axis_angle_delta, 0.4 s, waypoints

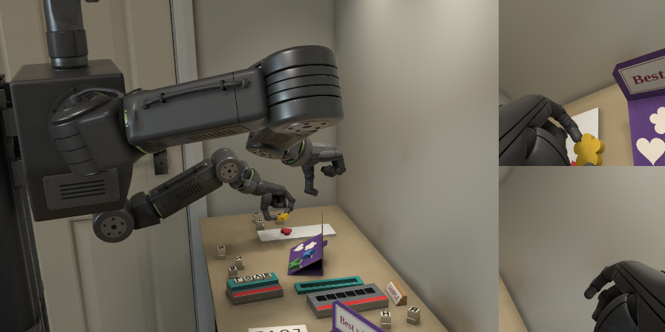R 507 -53 1052, 35 13 -93, 87 31 37, 40, tips 13 3 97, 13 76 98, 5 37 62, -9 34 56, -18 33 50. L 506 221 878, 21 -12 -97, -95 -25 -17, 14, tips 15 -20 91, 15 -57 92, 5 -38 53, -9 -35 47, -18 -35 43. Base. Camera 59 -1019 1408, 27 92 -28, 95 -30 -4

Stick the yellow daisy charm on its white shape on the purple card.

right position: 0.1 0.1 0.0; rotation: -0.99 0.03 -0.16 0.1; gripper: 4.0; thumb: 0.0 0.0 0.1; index: 0.0 0.0 0.0; middle: 0.0 0.0 0.0; ring: 0.0 0.0 0.0; little: 0.0 0.0 0.0
left position: 3.0 -7.4 -2.4; rotation: -0.25 -0.63 -0.74 14.1; gripper: 0.0; thumb: 0.0 -0.9 -0.4; index: 0.0 0.9 -0.4; middle: 0.0 0.0 0.0; ring: 0.0 0.0 0.0; little: 0.0 0.0 0.0
base: 0.0 0.0 0.0
